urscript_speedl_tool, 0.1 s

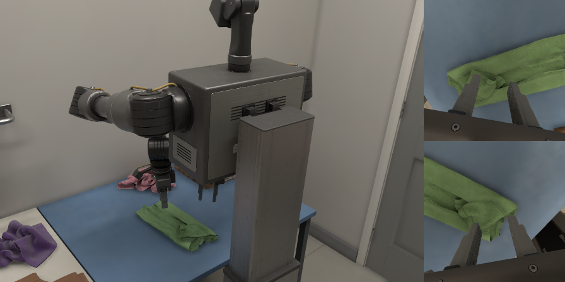R 15 805 1276, -5 100 -4, 99 5 -10, 40. L -139 804 1240, 5 100 4, -24 -3 97, 40. Base. Camera 1755, 2 41 91, 100 -4 0

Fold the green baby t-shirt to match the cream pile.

speedl(in_tool([0.011, 0.021, 0.001, 0.06, -0.06, 0.69]), a=5) # right
rq_move(163) # right
speedl(in_tool([-0.055, -0.046, 0.005, -0.05, -0.07, -0.36]), a=5) # left
rq_move(162) # left
set_base([0.000, 0.000, 0.00])
